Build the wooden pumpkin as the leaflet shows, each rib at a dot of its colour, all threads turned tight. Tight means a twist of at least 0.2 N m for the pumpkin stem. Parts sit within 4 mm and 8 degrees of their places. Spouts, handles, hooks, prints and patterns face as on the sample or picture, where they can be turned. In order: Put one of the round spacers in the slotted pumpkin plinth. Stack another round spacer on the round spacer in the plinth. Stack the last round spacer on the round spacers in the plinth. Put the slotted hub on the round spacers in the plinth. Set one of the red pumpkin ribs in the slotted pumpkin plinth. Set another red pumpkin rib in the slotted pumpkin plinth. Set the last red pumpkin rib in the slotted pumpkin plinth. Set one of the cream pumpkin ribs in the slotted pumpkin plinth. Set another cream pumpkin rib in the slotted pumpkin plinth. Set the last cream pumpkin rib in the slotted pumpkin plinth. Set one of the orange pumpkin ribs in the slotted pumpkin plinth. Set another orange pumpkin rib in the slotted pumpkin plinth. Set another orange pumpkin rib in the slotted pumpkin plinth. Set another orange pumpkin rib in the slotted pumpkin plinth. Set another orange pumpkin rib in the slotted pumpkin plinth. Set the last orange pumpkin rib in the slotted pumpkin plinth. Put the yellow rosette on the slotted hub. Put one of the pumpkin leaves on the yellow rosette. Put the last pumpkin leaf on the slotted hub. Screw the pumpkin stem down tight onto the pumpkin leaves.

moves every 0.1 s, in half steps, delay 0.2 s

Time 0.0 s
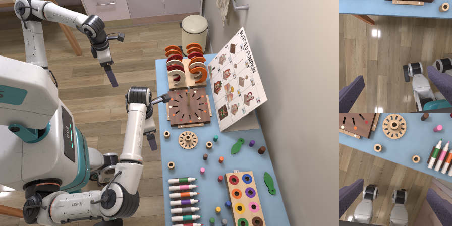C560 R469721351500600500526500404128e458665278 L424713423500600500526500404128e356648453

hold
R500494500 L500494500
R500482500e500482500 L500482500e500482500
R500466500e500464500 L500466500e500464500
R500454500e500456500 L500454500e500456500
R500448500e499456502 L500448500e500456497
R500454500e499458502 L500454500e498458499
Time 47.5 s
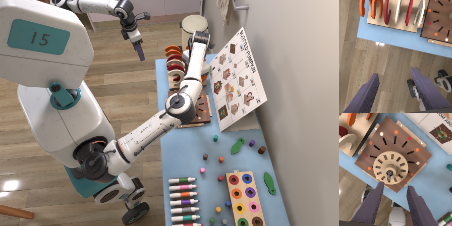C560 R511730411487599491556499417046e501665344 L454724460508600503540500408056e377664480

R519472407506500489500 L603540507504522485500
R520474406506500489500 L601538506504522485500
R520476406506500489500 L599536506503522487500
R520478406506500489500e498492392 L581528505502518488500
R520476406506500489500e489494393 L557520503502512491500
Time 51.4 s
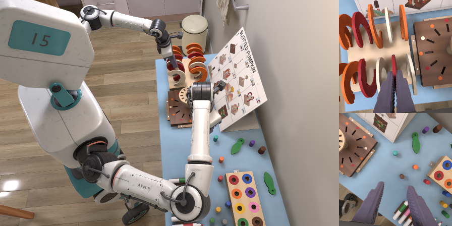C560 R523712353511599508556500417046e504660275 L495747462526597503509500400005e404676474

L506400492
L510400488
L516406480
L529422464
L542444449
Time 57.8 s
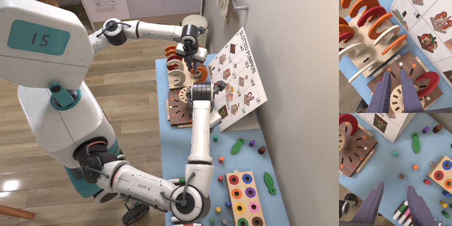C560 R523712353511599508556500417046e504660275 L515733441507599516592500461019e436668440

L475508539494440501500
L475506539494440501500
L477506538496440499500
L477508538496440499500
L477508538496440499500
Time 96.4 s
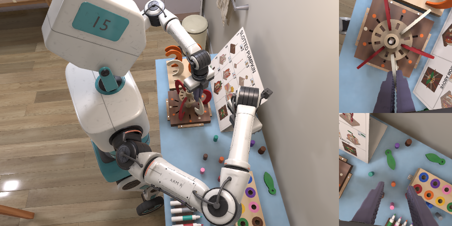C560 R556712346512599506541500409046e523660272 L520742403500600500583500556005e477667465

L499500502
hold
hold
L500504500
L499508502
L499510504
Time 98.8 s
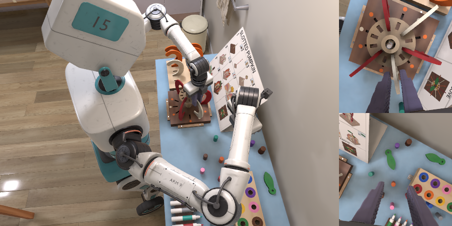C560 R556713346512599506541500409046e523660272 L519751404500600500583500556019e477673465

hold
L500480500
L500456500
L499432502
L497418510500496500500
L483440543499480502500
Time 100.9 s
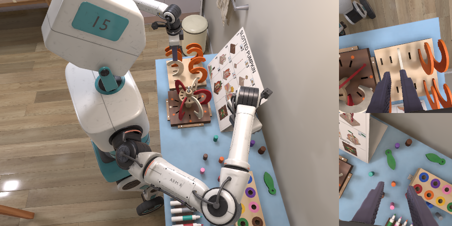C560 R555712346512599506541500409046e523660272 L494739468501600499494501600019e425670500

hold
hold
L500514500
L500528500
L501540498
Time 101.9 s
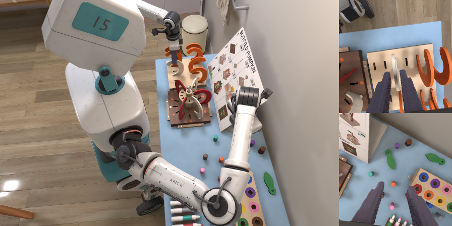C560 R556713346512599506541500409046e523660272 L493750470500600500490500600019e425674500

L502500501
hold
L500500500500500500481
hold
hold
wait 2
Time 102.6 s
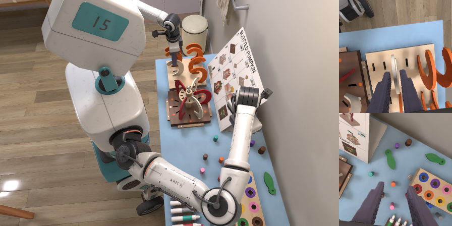C560 R556713346512599506541500409046e523660272 L493753470500600500490500600019e425675501

hold
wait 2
L500478500
L500454500
L501428498500502500500
L501414496500506500500e498466496
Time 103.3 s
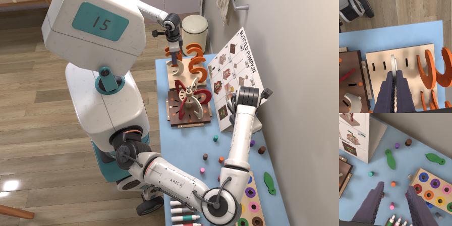C560 R556713346512599506541500409046e523660272 L493751470500600500490500600005e425674501

L500426484500526500500
L500446472500548500500
L499460466502558501500
L499468466500558500500
L501472464500558500500
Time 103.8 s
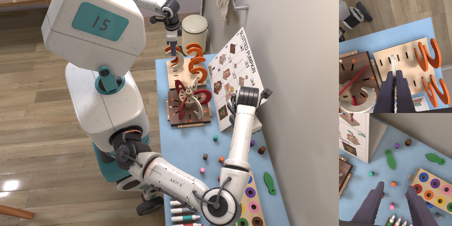C560 R556713346512599506541500409046e523660272 L493731466501600500516500599005e426667499

L501474464499558502500
L501474464499558502500e519484492
L499474466500558500500e518482491
L499476466500558500500e516486493
L501476467500558500500
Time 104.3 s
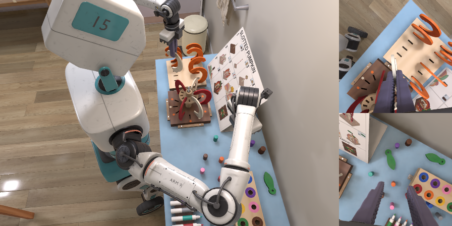C560 R556713346512599506541500409046e523660272 L493723457500600500562500578005e430664498

L502476466500558500500
L501478464499558502500
L499478466499558502500
L499478466500558500500
L501478467500558500500
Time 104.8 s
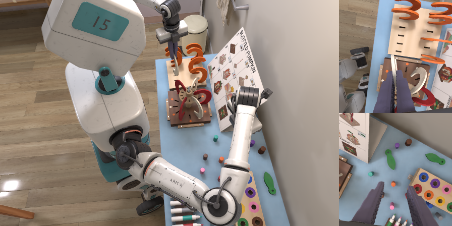C560 R556713346512599506541500409046e523660272 L493717447500600500595500533005e436661495

L499480466500558500500e523490488
L501480464498558499500e521488487
L502482466500558500500e524490486
L501484467500558500500e525492485
L499486466499558502500
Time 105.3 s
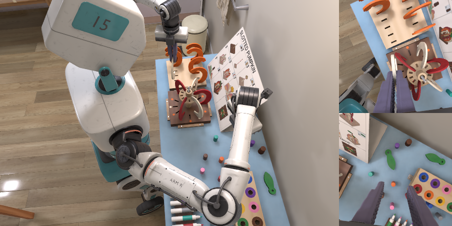C560 R556712346512599506541500409046e523660272 L493711438500600500597500477005e443658492

L499488466499558502500
L501490464500558500500
L501494464500558500500
L499498466500558500500
L501506467500558500500
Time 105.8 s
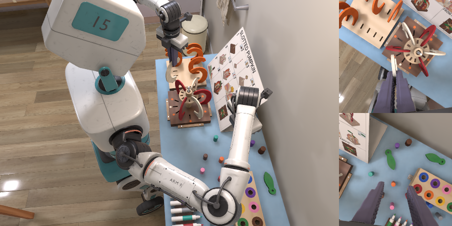C560 R556713346512599506541500409046e523660272 L493707428500600500570500428005e450658487

L501518467498556499500e524510486
L501540467498554499500e523516488
L500564472500548500500
L501584483500530500500
L501596493500512500500
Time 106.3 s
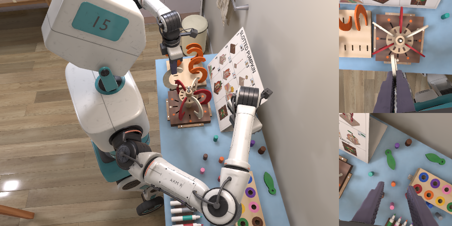C560 R556712346512599506541500409046e523660272 L493711419500600500522500402005e458660483

L498600499
L499596502
L502574501
L500550500
L500526500
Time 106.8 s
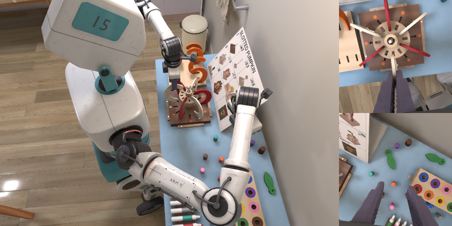C560 R556712346512599506541500409046e523660272 L493737416499600500507500400005e461675484

hold
hold
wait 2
L500500500
L500504500
L503510500
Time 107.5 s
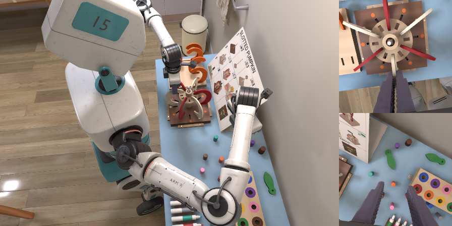C560 R556713346512599506541500409046e523660272 L493744416500600500508500400005e461678484

L504512501500502500500
L503510500
L500510500
L500510500
L502510501
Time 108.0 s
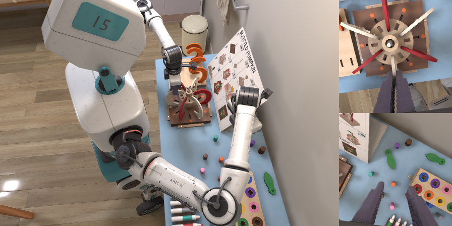C560 R556713346512599506541500409046e523660272 L494747416500600500507500400005e461680484

L502510501
L500512500
L498512499
L498510499e503500500
L500506500e501496498
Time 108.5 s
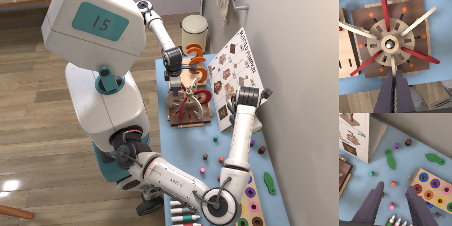C560 R556713346512599506541500409046e523660272 L494750417500600500507500400005e461681484

hold
hold
L500502500500500500514
hold
hold
hold
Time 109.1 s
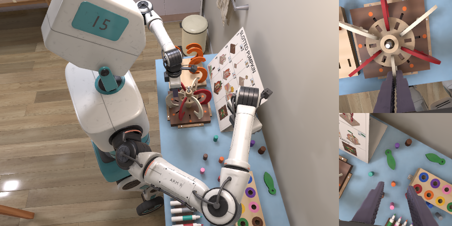C560 R555713346512599506541500409046e523660272 L494751416500600500507500400005e461681484

hold
hold
hold
hold
L500480500
L502456501
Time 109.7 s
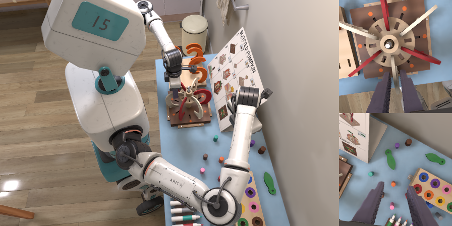C560 R556713346512599506541500409046e523660272 L494751416500600500507500400019e461681484

L503430503
L507420511
L528444538
L552478566499498502500
L562502579
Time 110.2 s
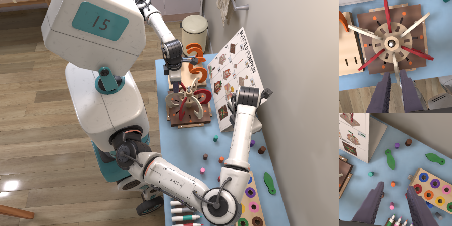C560 R556713346512599506541500409046e523660272 L495737418500600500507500400019e461675484

L562512582
L562516582503498500500
L562516579e495500503
L562518576
L557516572503498497500
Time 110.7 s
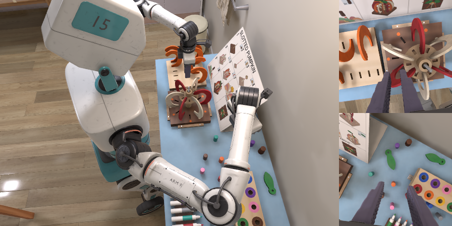C560 R555712346512599506541500409046e523660272 L511736438499600499509500400019e456676488

L544512557
L531510538
L516506518
hold
hold
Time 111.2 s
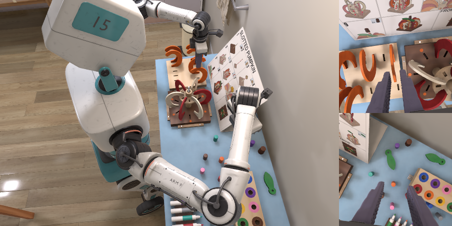C560 R556712346512599506541500409046e523660272 L524740455499600500510500400019e457677487

hold
L500514500
L500530500
L500542500
L500544500
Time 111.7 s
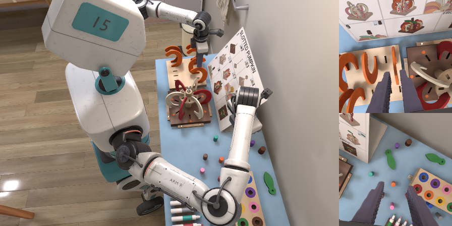C560 R556712346512599506541500409046e523660272 L525741456500600501510501400019e457678488

L500540500
L500532500
L500518500
hold
hold
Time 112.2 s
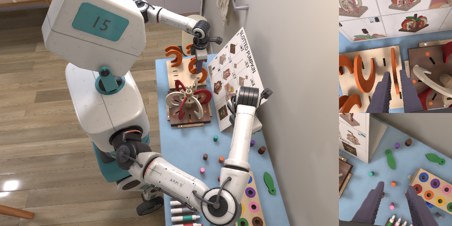C560 R556713346512599506541500409046e523660272 L525752456500600501510501400019e457683488

L500500500498500499481
hold
hold
hold
hold
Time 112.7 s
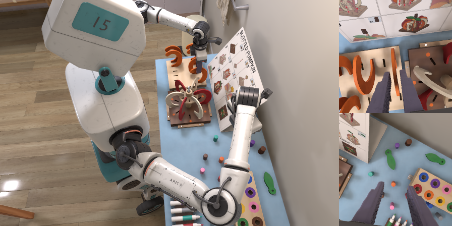C560 R556713346512599506541500409046e523660272 L525753456500600500510500400019e456683488

hold
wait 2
L500478500
L500452500
L501426498
L499408494500498503500
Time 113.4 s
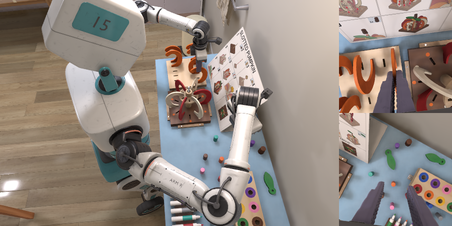C560 R556713346512599506541500409046e523660272 L525751456500600500510500400005e456683488

L500400482500490503500
L501402464500482500500
L501410449500476500500
L499416438500470500500
L498426426500462500500e521440465
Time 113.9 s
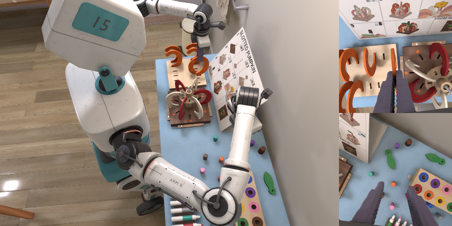C560 R556713346512599506541500409046e523660272 L525726452500600500517500401005e459672485

L499442422500460500500e520436460
L500492428500464500500e521470468
L501548439497470500500e522510482
L501584464497480500500e513534500
L500600487e508546509
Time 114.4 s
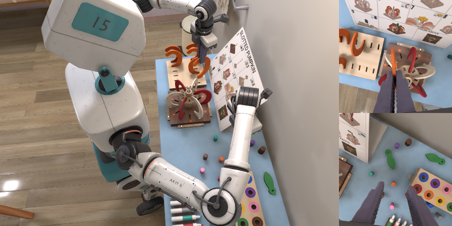C560 R555712346512599506541500409046e523660272 L524711432500600501549501413005e465659476

L498602499e503548513
L499598502
L500578500
L502552501
L500526500
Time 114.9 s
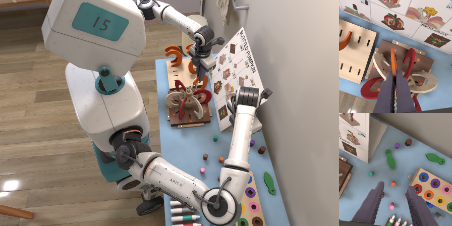C560 R555713346512599506541500409046e523660272 L524737427500600500556500417005e468670477

hold
hold
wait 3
L502498501
hold
hold
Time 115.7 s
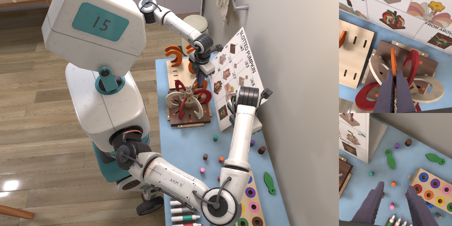C560 R556713346512599506541500409046e523660272 L524744427500600500556500417005e468674477

hold
L498508499
L497516497501500498500
L498516499
L499512502
L499512502
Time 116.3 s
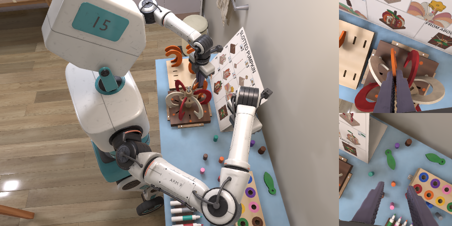C560 R556713346512599506541500409046e523660272 L524746427500600500556500417005e468674477

L500512500
L500514500
L500516500
L500512500
hold
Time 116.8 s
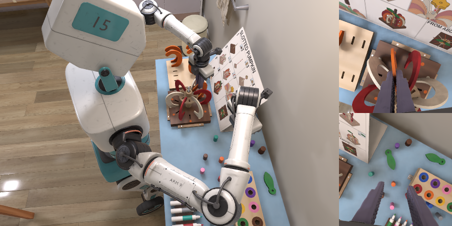C560 R556713346512599506541500409046e523660272 L524749427500600500556500417005e468676478

hold
hold
hold
hold
L500502500
hold
hold
L500502500500500500514
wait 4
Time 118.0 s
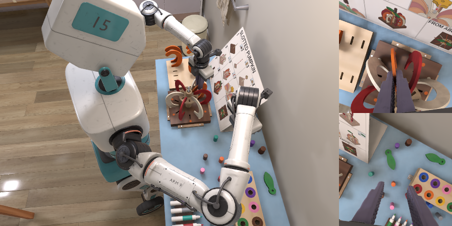C560 R556713346512599506541500409046e523660272 L524751427501600500556500417011e468677478

hold
hold
hold
hold
L500482500
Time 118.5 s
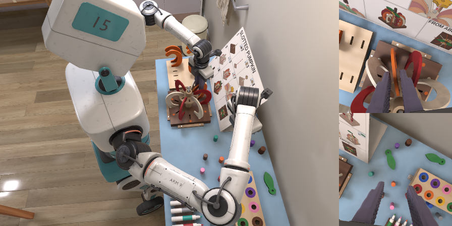C560 R556713346512599506541500409046e523660272 L524751427501600500556500417019e468677478

L500460500
L500436503
L500426513500504500500
L501448542500514500500
L502480577499524502500
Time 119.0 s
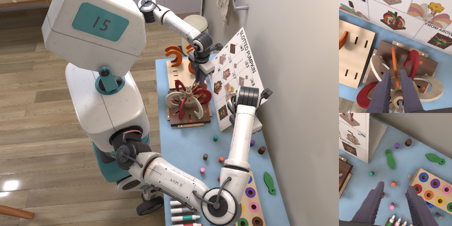C560 R556713346512599506541500409046e523660272 L524740428501600500556500417019e468673478

L501500594499528502500
L501510597502530501500
L502514595503530500500e464504528
L501514594500530500500
L502512592500528500500
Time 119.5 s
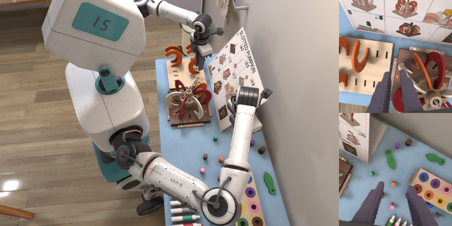C560 R556712346512599506541500409046e523660272 L525737450500600500534500406019e459672485

L501512584502526501500
L502508564503520500500
L501504542501514498500
L499502523
hold
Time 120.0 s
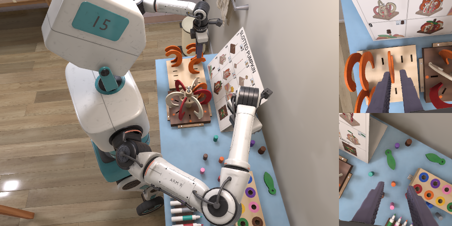C560 R556713346512599506541500409046e523660272 L525740472500600500512500401019e453674490

hold
L501500498
L501502498
L500514500
L500528500
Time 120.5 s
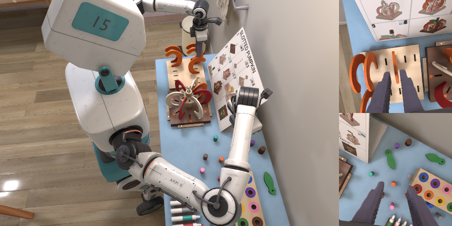C560 R556713346512599506541500409046e523660272 L525740473500600500510500401019e452675491

L500540500
L500546500500502500500
L500542500
L500532500
L500516500
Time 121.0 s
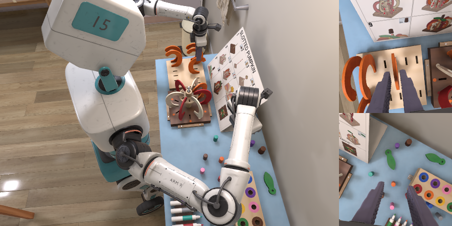C560 R556713346512599506541500409046e523660272 L525750473500600500509500400019e452678491

hold
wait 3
L500500500500500500481
hold
hold
hold
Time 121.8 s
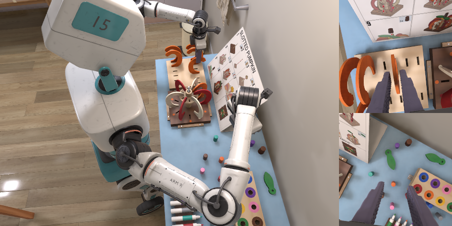C560 R556713346512599506541500409046e523660272 L525753473500600500509500400019e452680491

hold
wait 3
L500478500
L500454500
L500426500
L497410495
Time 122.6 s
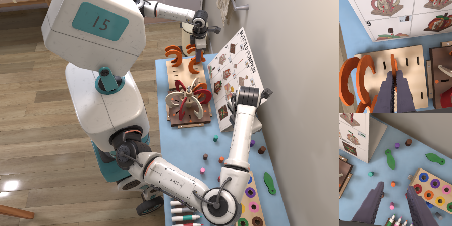C560 R556713346512599506541500409046e523660272 L525751473500600500509500400005e452679491

L483414470500508503500
L468426445500518503500e490460500
L456436430500522500500
L451442427500524500500
L451448424499526502500
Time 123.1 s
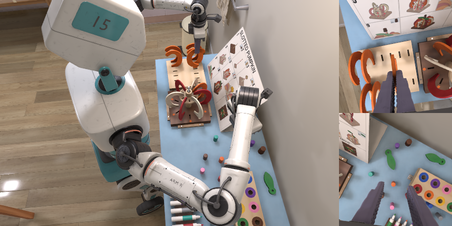C560 R556713346512599506541500409046e523660272 L522729467500600500503500400005e451670491

L451452421497526503500
L451454418499526502500
L451454418499528502500
L449458417499528502500e511468483
L451470418499526502500
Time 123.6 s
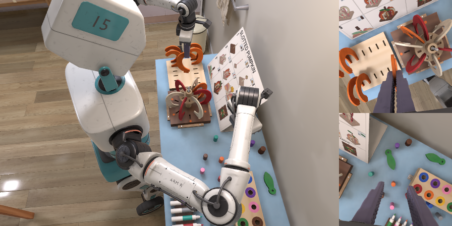C560 R556713346512599506541500409046e523660272 L508715446501600501479501402005e449663490

L459514433499520502500
L471562450499516502500
L484592472499510502500
L493602489e505544509
L497602497e501546511
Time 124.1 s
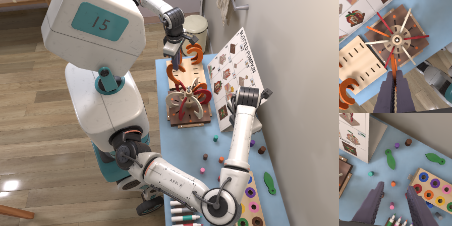C560 R555712346512599506541500409046e523660272 L496715427500600501458501409005e453660487

L500596500e504548508
L502576501e503538505
L500552500e500522503
L500526500e499510502
hold
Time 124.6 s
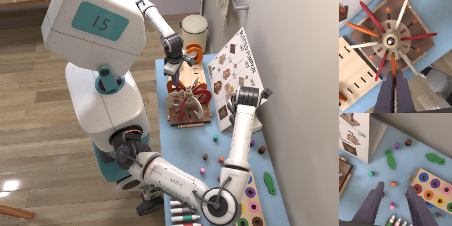C560 R556712346512599506541500409046e523660272 L495741425500600500456500410005e455672489

hold
L500500500
hold
L501504498
L503510497
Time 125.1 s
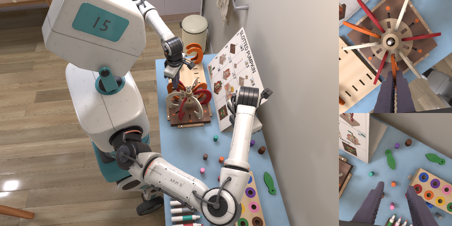C560 R556712346512599506541500409046e523660272 L495744425500600500456500410005e455674489

L503512497
L501510498
L500510500
L500510500
L500510500
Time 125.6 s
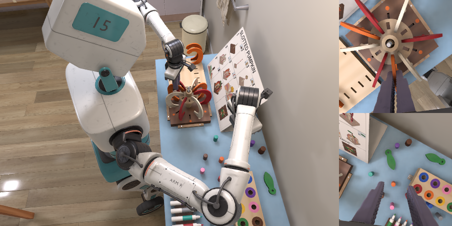C560 R556713346512599506541500409046e523660272 L495747425500600500456500410005e455675488

L500510500
L500512500
L500512500
L500510500
L500506500
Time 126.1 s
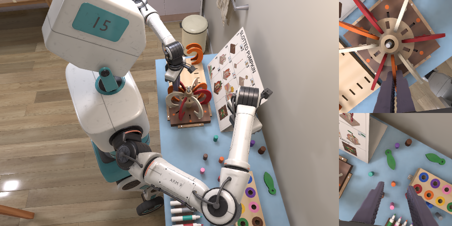C560 R556713346512599506541500409046e523660272 L495750425500600500456500410005e456677488

hold
hold
L500502500500500500514
hold
hold
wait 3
